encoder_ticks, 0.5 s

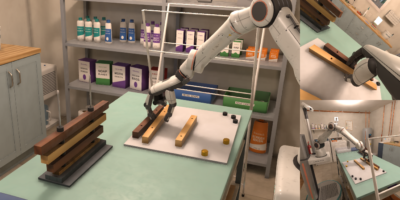R joints 38 43 88 44 34 -92, 676 -348 52, 2 0 -100, 100 4 2, 36, tips 21 39 176, 34 97 179, 9 96 178, -14 57 94, -30 55 85. Torso joints 575. Base. Camera 221 1047 664, 32 -88 -34, -94 -35 2
2480,2536,3044,2554,2439,1000,36,21,39,176,34,97,179,9,96,178,-14,57,94,-30,55,85,575,0,0,2048

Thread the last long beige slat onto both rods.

2495,2522,3083,2581,2435,958,35,21,39,176,34,94,178,9,95,178,-14,57,94,-30,55,85,575,0,0,2048
